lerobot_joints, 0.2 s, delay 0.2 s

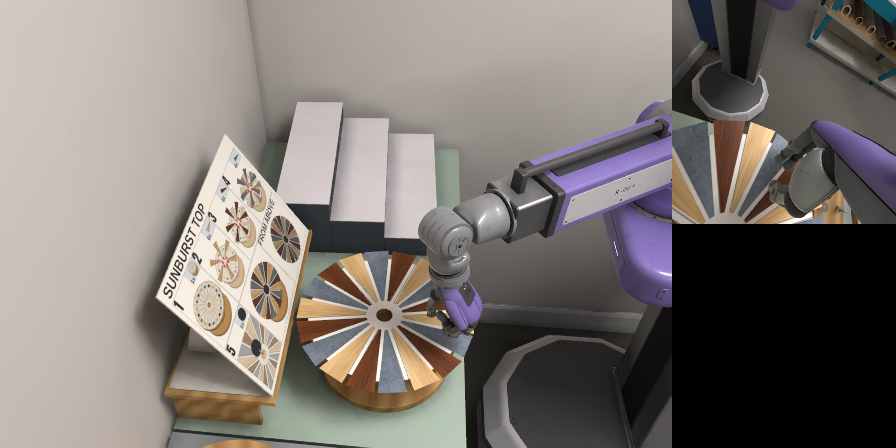R joints -34 93 51 8 -98 -125, 479 285 185, 43 -16 -89, -83 30 -46, 22, tips 15 29 122, 24 67 123, 6 66 123, -9 32 79, -18 32 70. Torso joints 691. Base. Camera 544 1002 1109, 12 -71 -69, -99 -12 -4
{"j1.pos": -33.9, "j2.pos": 92.6, "j3.pos": 50.6, "j4.pos": 7.7, "j5.pos": -98.1, "j6.pos": -125.5, "grip.pos": 24, "thumb_x.pos": 15.1, "thumb_y.pos": 29.2, "thumb_z.pos": 121.6, "index_x.pos": 23.8, "index_y.pos": 66.7, "index_z.pos": 123.4, "middle_x.pos": 6.4, "middle_y.pos": 66.1, "middle_z.pos": 122.9, "ring_x.pos": -8.7, "ring_y.pos": 31.5, "ring_z.pos": 78.6, "little_x.pos": -18.5, "little_y.pos": 32.1, "little_z.pos": 70.5, "t1.pos": 691.1, "forward.pos": 0.0, "left.pos": 0.0, "turn_left.pos": 0.0}

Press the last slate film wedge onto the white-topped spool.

{"j1.pos": -28.3, "j2.pos": 89.3, "j3.pos": 84.7, "j4.pos": 6.0, "j5.pos": -94.8, "j6.pos": -131.0, "grip.pos": 24, "thumb_x.pos": 15.2, "thumb_y.pos": 29.4, "thumb_z.pos": 121.7, "index_x.pos": 23.8, "index_y.pos": 66.8, "index_z.pos": 123.5, "middle_x.pos": 6.0, "middle_y.pos": 66.1, "middle_z.pos": 122.9, "ring_x.pos": -8.3, "ring_y.pos": 31.5, "ring_z.pos": 78.4, "little_x.pos": -18.0, "little_y.pos": 32.3, "little_z.pos": 70.8, "t1.pos": 691.2, "forward.pos": 0.0, "left.pos": 0.0, "turn_left.pos": 0.0}
